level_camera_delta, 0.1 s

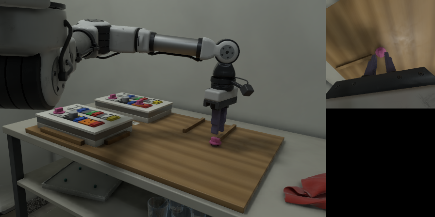R 173 270 766, 0 100 0, -65 0 -76, 23. Base. Camera 339, 1 27 96, 100 -5 0

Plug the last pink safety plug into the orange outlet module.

R499507502
